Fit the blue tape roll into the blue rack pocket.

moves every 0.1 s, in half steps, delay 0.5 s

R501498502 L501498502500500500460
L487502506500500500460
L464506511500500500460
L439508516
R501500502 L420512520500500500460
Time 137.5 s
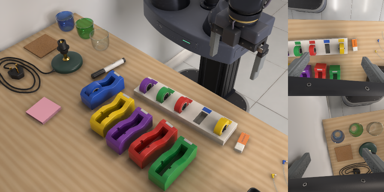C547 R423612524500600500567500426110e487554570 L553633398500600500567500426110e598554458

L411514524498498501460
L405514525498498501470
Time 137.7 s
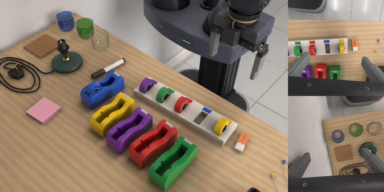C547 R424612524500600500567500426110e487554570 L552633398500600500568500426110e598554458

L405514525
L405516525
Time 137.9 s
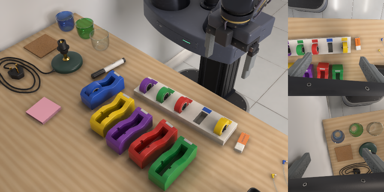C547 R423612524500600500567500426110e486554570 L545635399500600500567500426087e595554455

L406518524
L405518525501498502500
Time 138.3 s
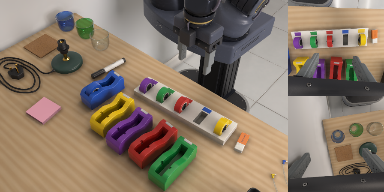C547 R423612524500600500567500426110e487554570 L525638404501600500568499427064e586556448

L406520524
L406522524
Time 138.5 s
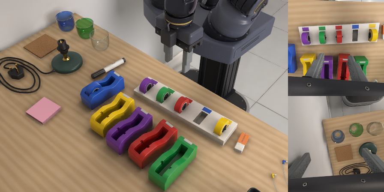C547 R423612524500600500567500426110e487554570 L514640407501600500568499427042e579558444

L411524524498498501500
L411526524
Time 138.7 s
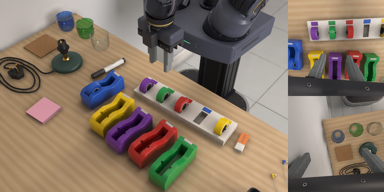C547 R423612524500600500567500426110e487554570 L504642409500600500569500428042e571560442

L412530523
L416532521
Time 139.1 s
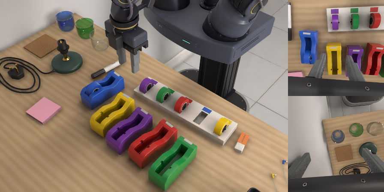C547 R423612524500600500567500426110e487554570 L483647414501600500569500428042e554567439

L463532509
L482526505
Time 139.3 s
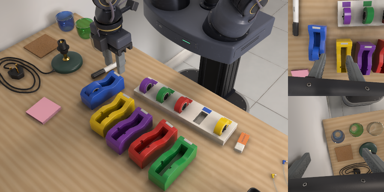C547 R423612524500600500567500426110e487554570 L473650417501600500570499428042e545571439

L494516502
L500506500
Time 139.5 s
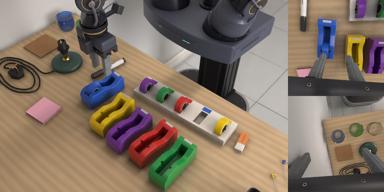C547 R423612524500600500567500426110e487554570 L465654419501600500570499428042e538576439

hold
hold
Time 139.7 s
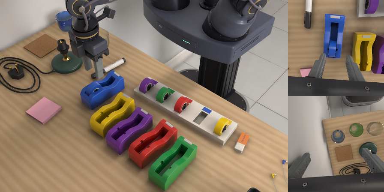C547 R423612524500600500567500426110e487554570 L460658420500600500570500428042e533579440

hold
hold
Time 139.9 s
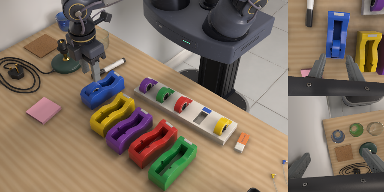C547 R423612524500600500567500426110e487554570 L459660420500600500570500428042e532580440

hold
L504496502
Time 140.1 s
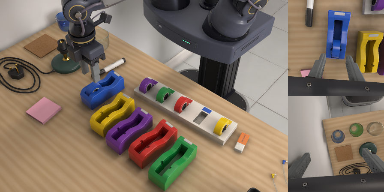C547 R423612524500600500567500426110e487554570 L459660420500600500570500428042e532581439

hold
L503498501
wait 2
L503518501
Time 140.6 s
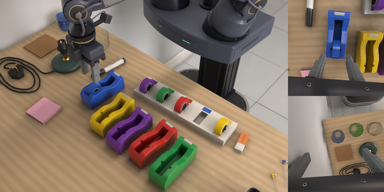C547 R423612524500600500567500426110e487554570 L459660420500600500570500428042e532580439

L503538501
L504544500
L502540499
L502530499
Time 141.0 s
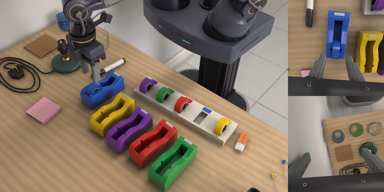C547 R423612524500600500567500426110e487554570 L459660420500600500570500428042e532580439

L503518501
L503510501
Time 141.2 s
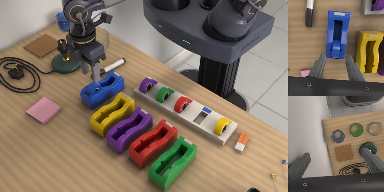C547 R423612524500600500567500426110e487554570 L459663420500600500569500428042e532581439

hold
hold
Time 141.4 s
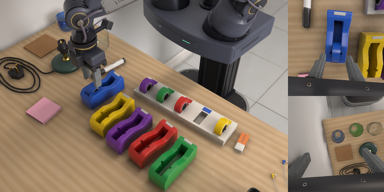C547 R423612524500600500567500426110e487554570 L459668420500600500569500428042e531583438

hold
L503496501500500500460
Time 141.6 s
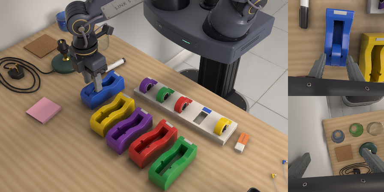C547 R423612524500600500567500426110e487554570 L459671420500600500570500428042e530584438

L503498501500500500460
L503498501501500502460
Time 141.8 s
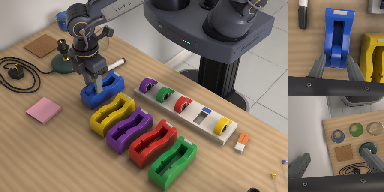C547 R423612524500600500567500426110e487554570 L459672420500600500570500428042e530584438

hold
L500498500500500500465
hold
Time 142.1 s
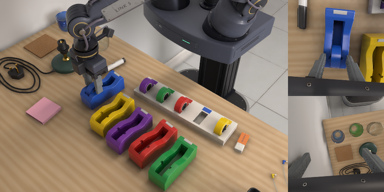C547 R423612524500600500567500426110e487554570 L459672420500600500570500428042e530584438

hold
hold
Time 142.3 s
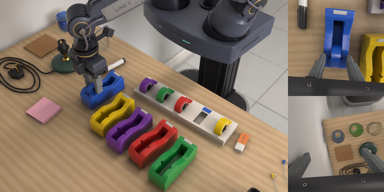C547 R423612524500600500567500426110e487554570 L459672420500600500570500428036e530584438

L503492501
L503480501
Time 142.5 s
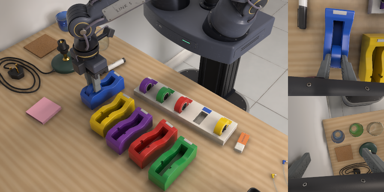C547 R423612524500600500567500426110e487554570 L459672420500600500570500428019e530584438

L503464501
L502448499
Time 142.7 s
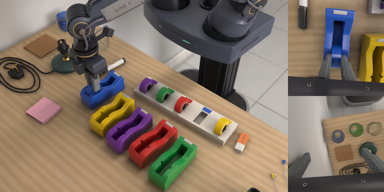C547 R423612524500600500567500426110e487554570 L459672420500600500570500428018e530584438

L517442496
L544442486500498500500
L571454478
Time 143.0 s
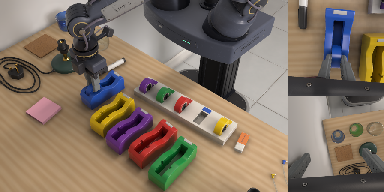C547 R423612524500600500567500426110e487554570 L459671420500600500570500428018e531583438

L587468473502496499500e573460484
L595478470502494499500e578464485
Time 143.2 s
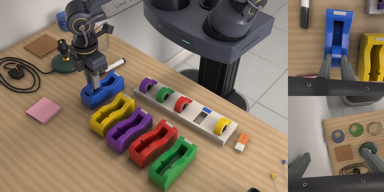C547 R423612524500600500567500426110e487554570 L459666420500600500570500428018e532581439

L599484470
L599490470500496500500
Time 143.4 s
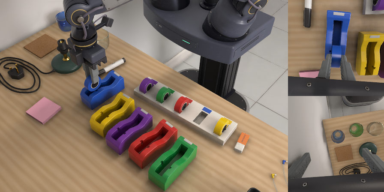C547 R423612524500600500567500426110e487554570 L462660419500600500570500428018e536577439

L599492470500494500500
L602494470500494500500
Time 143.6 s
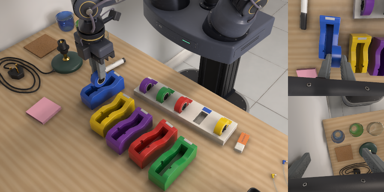C547 R423612524500600500567500426110e487553570 L470655417500600500570500429018e545572438

L602498470500494500500
L599502470502494499500
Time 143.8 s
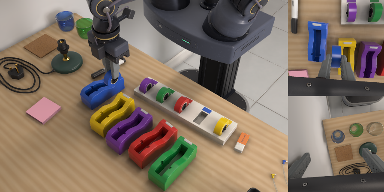C547 R423612524500600500567500426110e487554570 L481654413500600500572500431018e553568437

L599504470501494497500
L595508470499496498500
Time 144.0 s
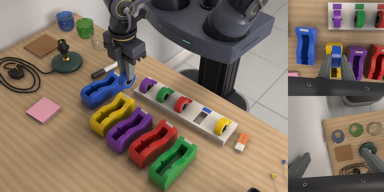C547 R423612524500600500567500426110e487554570 L491653410499600500573501432018e562565437

L593512471500496500500
L584516475
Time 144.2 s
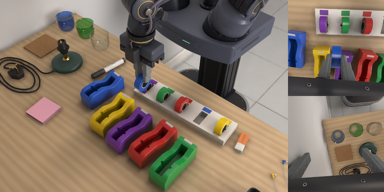C547 R423612524500600500567500426110e487554570 L502652407499600500575501433018e570562439

L568520480
L550524485
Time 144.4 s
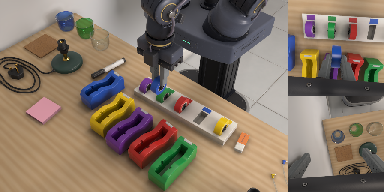C547 R423612524500600500567500426110e487554570 L513653403499600501576501435018e576561440

L531524492
L515518497
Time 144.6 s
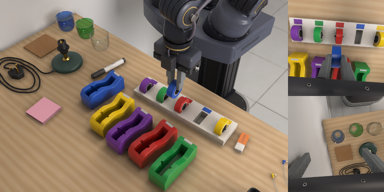C547 R423612524500600500567500426110e487554570 L524654400500600500577500436018e581559442

hold
hold
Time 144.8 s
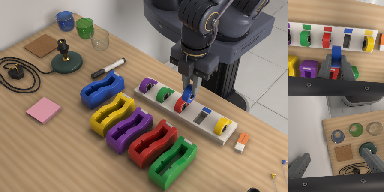C547 R424612524500600500567500426110e487554570 L532656397499600501578501437018e584559442

L501498502
hold
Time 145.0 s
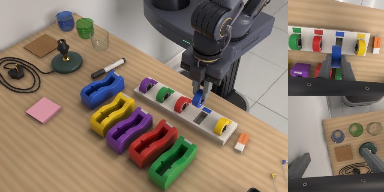C547 R423612524500600500567500426110e487554570 L537659396500600501578501437018e585559442

hold
hold
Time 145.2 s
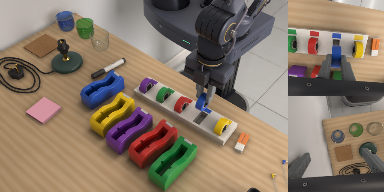C547 R423612524500600500567500426110e487554570 L538661395500600501578501437018e585560442

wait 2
L499516503
L497534502
L498538501497500499500
L500532500
L501522502
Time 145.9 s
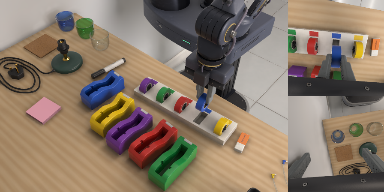C547 R423612524500600500567500426110e487554570 L538661395500600501578501437018e585560442

L501516502
L501508502
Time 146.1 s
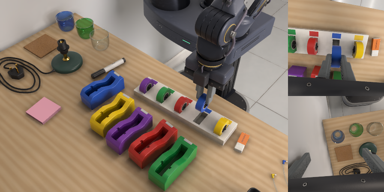C547 R423612524500600500567500426110e487554570 L538663396500600501578501437018e584561440

hold
hold
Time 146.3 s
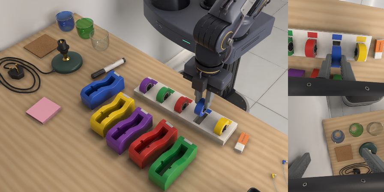C547 R423612524500600500567500426110e487554570 L537668396500600500578500437018e582561438

hold
hold
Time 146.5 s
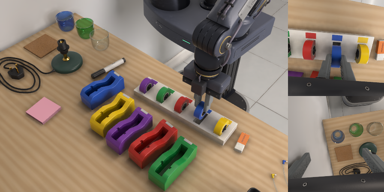C547 R423612524500600500567500426110e487554570 L537670396500600500578500437018e582562437

L503498501501498502500
L503504501
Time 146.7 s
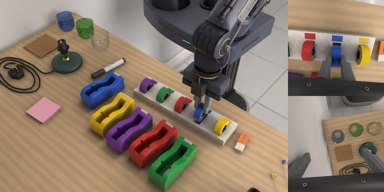C547 R423612524500600500567500426110e487554570 L537671396500600500578500437018e581562437

L502508499
L500510500
L501508502
L501508502
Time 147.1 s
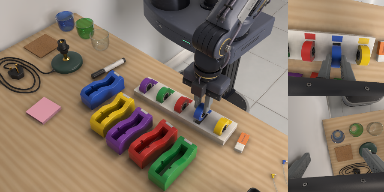C547 R423612524500600500567500426110e487554570 L537671396500600500578500437018e582562437

L501508502
L501510502
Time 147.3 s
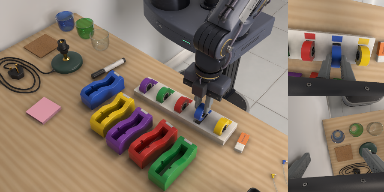C547 R423612524500600500567500426110e487554570 L538671396499600500578501438018e581563437

L501510502
hold
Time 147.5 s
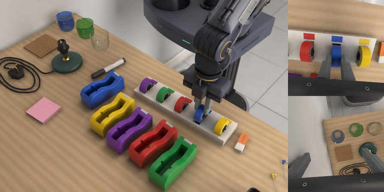C547 R423612524500600500567500426110e487554570 L537673395499600500578501438018e581563436

L501498502
hold
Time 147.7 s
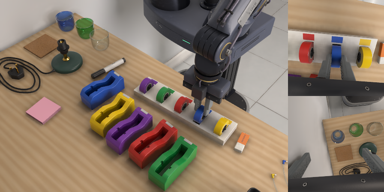C547 R423612524500600500567500426110e487554570 L537674395499600500578501438018e580563436

hold
hold
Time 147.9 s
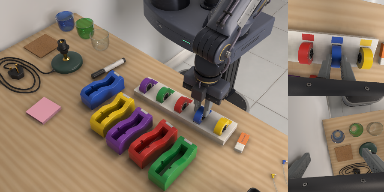C547 R423612524500600500567500426110e487553570 L537675395499600500578500438018e580564435

hold
hold
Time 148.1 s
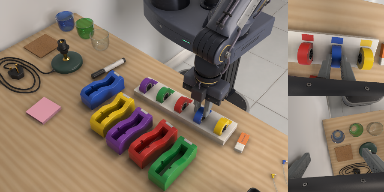C547 R423612524500600500567500426110e487554570 L537675395499600500578500438018e580563435

L500500500500500500524
hold
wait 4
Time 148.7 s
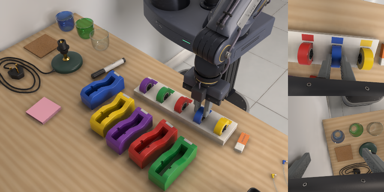C547 R423612524500600500567500426110e487554570 L537675396499600500578501438018e580564435

L501492502
L501472502
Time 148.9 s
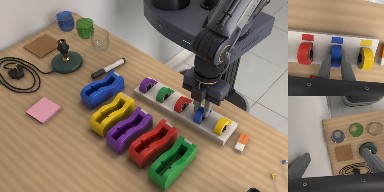C547 R423612524500600500567500426110e487554570 L537675395500600500578500438034e580564435

L502450503
L505430504
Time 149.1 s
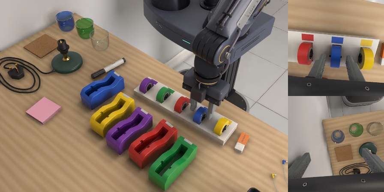C547 R423612524500600500567500426110e487554570 L537675395500600500578500438042e580564435

L508422509
L512428516
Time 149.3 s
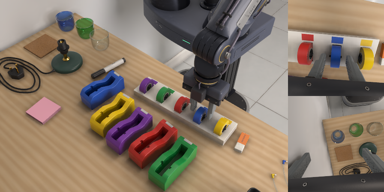C547 R423612524500600500567500426110e487554570 L537675395500600500578500438042e580563435

L515436519
L516452518
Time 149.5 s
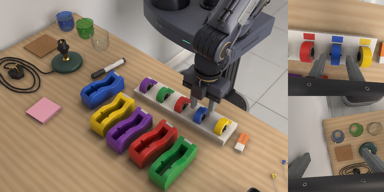C547 R423612524500600500567500426110e487554570 L537669396499600500578500438042e582562438

L514470515
L508486509
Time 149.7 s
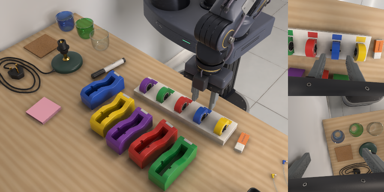C547 R423612524500600500567500426110e487554570 L538661396499600500578500438042e585559442

L503496505
hold
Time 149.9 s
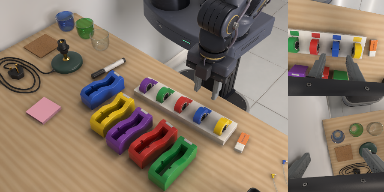C547 R423612524500600500567500426110e487554570 L540654398499600500578500438042e589557447

hold
hold
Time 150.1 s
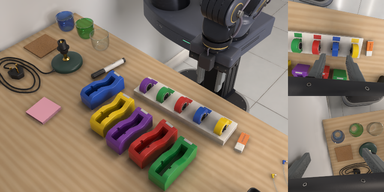C547 R423612524500600500567500426110e487554570 L541650400499600500578500438042e591556449

hold
hold
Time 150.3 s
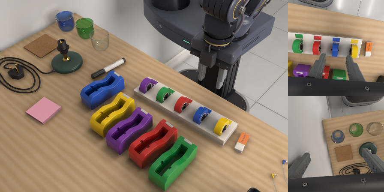C547 R423612524500600500567500426110e487554570 L541650400499600500578500438042e591556450

hold
hold
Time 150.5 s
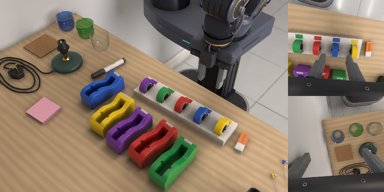C547 R423612524500600500567500426110e487554570 L541650400500600500578500438042e591556450

hold
hold
